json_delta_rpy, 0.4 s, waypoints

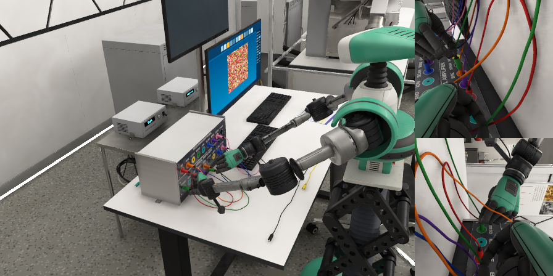R 605 65 69, 81 20 -56, -4 96 28, 0, tips 17 39 107, 19 52 108, 7 45 63, -11 43 56, -22 42 51. L 652 221 58, 84 -2 -55, 5 100 4, 0, tips 18 -41 105, 19 -51 107, 6 -45 63, -10 -43 56, -22 -42 51. Base. Camera -36 1357 1031, 41 -78 -48, -90 -43 -6

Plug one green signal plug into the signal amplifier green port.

{"right": {"position": {"x": 1.8, "y": -0.1, "z": -1.4}, "rotation": {"roll": 0.0, "pitch": 0.1, "yaw": 0.0}, "thumb": {"thumb_x": 1.4, "thumb_y": 8.9, "thumb_z": -5.0}, "index": {"index_x": 1.1, "index_y": -7.9, "index_z": -4.8}, "middle": {"middle_x": 0.0, "middle_y": 0.2, "middle_z": 0.3}, "ring": {"ring_x": -0.2, "ring_y": 0.3, "ring_z": -0.4}, "little": {"little_x": 0.5, "little_y": -0.8, "little_z": 0.3}}, "left": {"position": {"x": 19.1, "y": 0.8, "z": 1.7}, "rotation": {"roll": 0.1, "pitch": -0.1, "yaw": 0.3}, "thumb": {"thumb_x": 5.6, "thumb_y": -27.6, "thumb_z": -22.7}, "index": {"index_x": 6.0, "index_y": 24.7, "index_z": -22.4}, "middle": {"middle_x": 0.0, "middle_y": -0.5, "middle_z": -0.5}, "ring": {"ring_x": -0.1, "ring_y": -0.1, "ring_z": -0.4}, "little": {"little_x": 0.3, "little_y": 0.0, "little_z": 0.0}}}
